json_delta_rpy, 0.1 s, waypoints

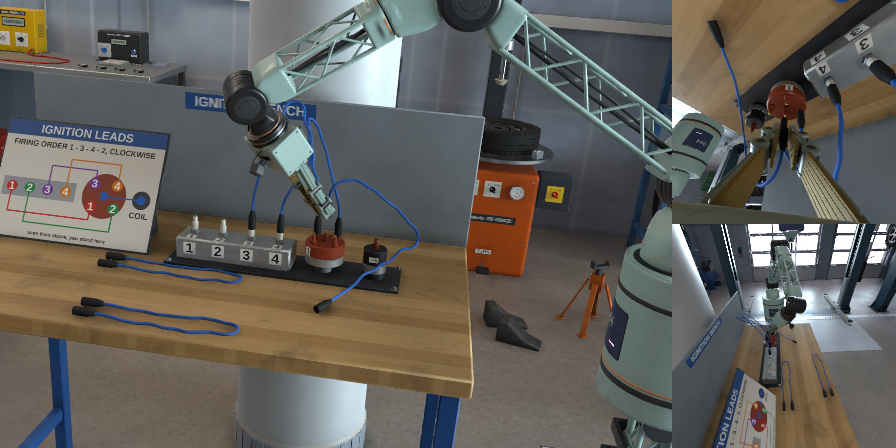R 838 16 171, -44 -45 -78, 71 -70 1, 17. Base. Camera 604 1558 692, 12 -93 -34, -99 -15 7

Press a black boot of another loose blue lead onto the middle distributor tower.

{"arm": {"position": {"x": -0.9, "y": -0.2, "z": -3.5}, "rotation": {"roll": 0.3, "pitch": -0.3, "yaw": 0.0}, "grip": 0.00}, "base": {"forward": 0.0, "left": -0.1, "turn_left": 0.0}}
